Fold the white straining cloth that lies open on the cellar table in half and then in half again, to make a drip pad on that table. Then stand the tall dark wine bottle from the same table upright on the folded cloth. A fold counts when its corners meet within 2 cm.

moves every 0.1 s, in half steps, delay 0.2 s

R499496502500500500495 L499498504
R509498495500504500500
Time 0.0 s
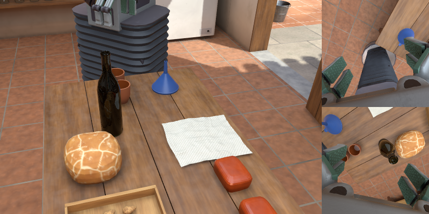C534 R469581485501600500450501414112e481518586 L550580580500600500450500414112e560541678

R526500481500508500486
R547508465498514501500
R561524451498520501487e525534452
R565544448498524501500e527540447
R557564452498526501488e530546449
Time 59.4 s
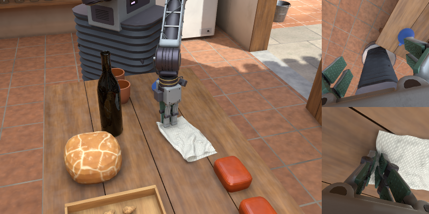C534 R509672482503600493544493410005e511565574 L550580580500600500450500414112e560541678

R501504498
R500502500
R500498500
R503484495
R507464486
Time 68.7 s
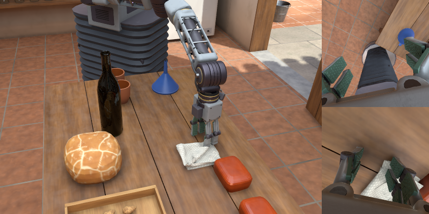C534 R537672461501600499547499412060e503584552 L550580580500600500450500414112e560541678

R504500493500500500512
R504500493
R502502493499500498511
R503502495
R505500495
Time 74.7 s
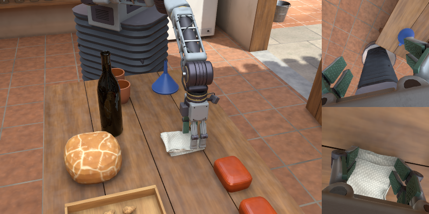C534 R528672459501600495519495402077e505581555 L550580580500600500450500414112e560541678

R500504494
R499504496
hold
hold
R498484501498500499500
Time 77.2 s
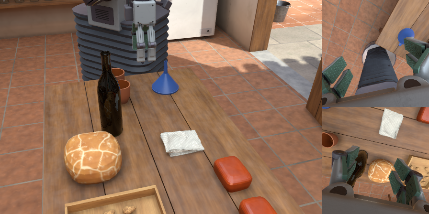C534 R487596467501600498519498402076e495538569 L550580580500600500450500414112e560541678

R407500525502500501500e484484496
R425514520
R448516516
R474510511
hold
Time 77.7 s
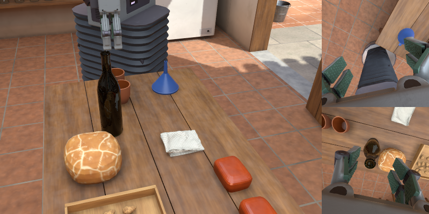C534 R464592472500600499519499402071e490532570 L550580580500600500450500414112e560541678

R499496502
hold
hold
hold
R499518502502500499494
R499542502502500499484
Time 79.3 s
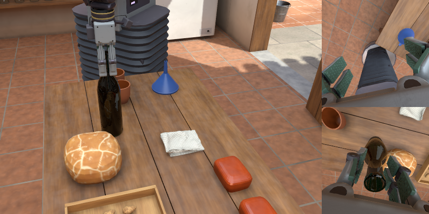C534 R460613473500600500519500402046e493537567 L550580580500600500450500414112e560541678

hold
R501496504499500498482
hold
R499496502
R499496502
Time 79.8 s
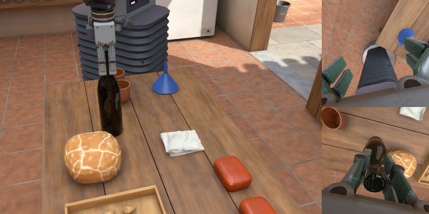C534 R460613473500600500519500402025e493537567 L550580580500600500450500414112e560541678

hold
hold
R499478504
R501458504
R504438501
R512430499
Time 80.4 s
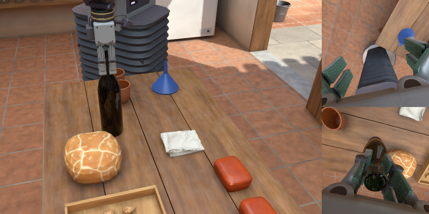C534 R460613473500600500519500402025e493537567 L550580579500600500450501414112e560541678

R535436491e499496502
R560454484e503504497
R581474476e508516492
R592488473e511524487
R596494472e512526482
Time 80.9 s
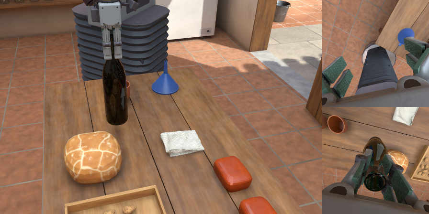C534 R465600471500600500519500402025e492535568 L550580580500600500450500414112e560541678

R594492473e509526479
R591492476498500501500e507528473
R593492475e504530470
R592492473e500530463
R592494473e497534457
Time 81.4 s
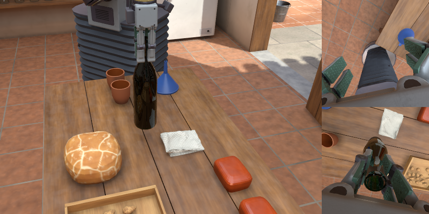C534 R492598463500600501519501402025e495541564 L550580579500600500450500414112e560541678

R583504476e495536458
R570516481e496536462
R537526490
R512528499
R497516503
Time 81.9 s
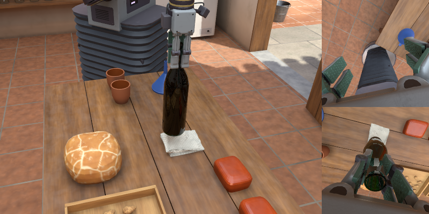C534 R514601456499600500519501402025e495548556 L550580579500600500450500414112e560541678

hold
hold
hold
R499502504
R499512504
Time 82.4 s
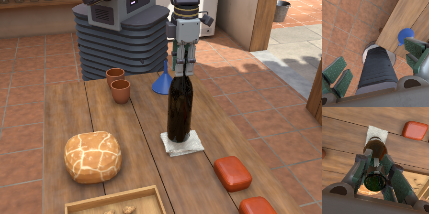C534 R516605456500600500519500402025e496551555 L550580580500600500450500414112e560541678

R502518506
R502514506
R503510505
R503508505
R502506506
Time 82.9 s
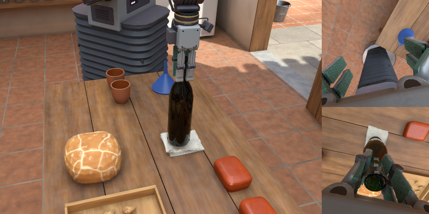C534 R516610456500600500519500402025e497552556 L550580579500600500450501414112e560541678

R500504506
hold
hold
hold
hold
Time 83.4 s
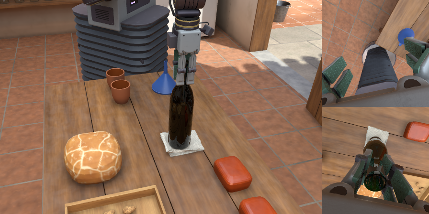C534 R517613456500600500519500402025e498553556 L550580580500600500450500414112e560541678

R499496502499500498510
R499496502500500500503
R499494504500500500517
hold
hold
hold
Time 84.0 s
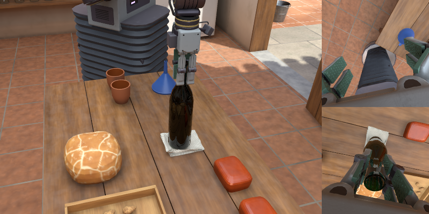C534 R517612456500600500519500402030e498553556 L550580580500600500450500414112e560541678

R499498502500500500516
hold
hold
hold
R499492504498500501506
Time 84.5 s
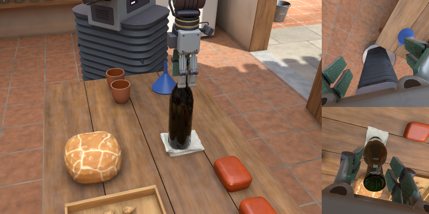C534 R517613456500600500519500402058e498554556 L550580580500600500450500414112e560541678

R499478504
R499458504500500500509e485488491
R497432503
R495414505500500500510
R489410520
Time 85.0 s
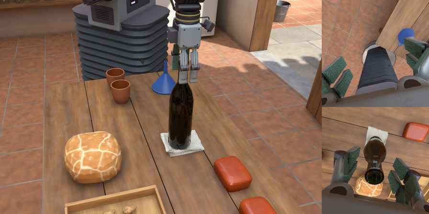C534 R517608456500600500519500402073e497552556 L550580580500600500450500414112e560541678

R479416537500500500507
R468436558e505460550
R459456573500502500503e512460569
R461472570
R467478556
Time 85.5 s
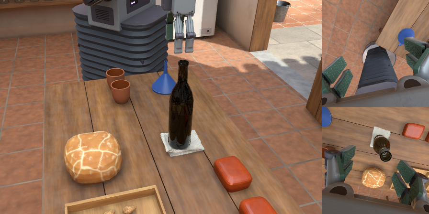C534 R512588464500600500519500402089e495543562 L550580580500600501450501414112e560541678

R480488532
hold
hold
hold
hold
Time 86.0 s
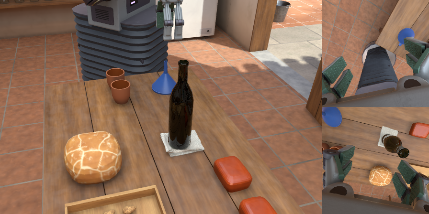C534 R506585473500600500518500402090e497538574 L550580580500600500450501414112e560541678

hold
hold
R499496504
hold
hold
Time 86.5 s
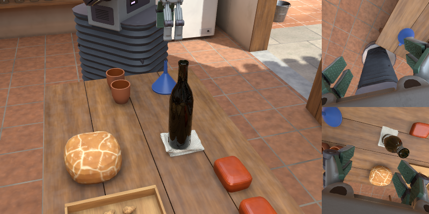C534 R507585473500600500518500402091e497538574 L550580580500600500450500414112e560541678

hold
hold
hold
hold
hold
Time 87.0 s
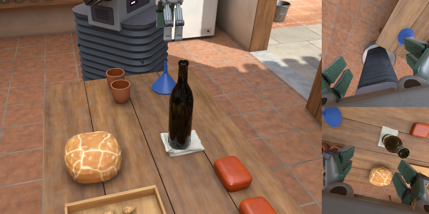C534 R507585473500600500518500402090e497538574 L550580580500600500450500414112e560541678

done
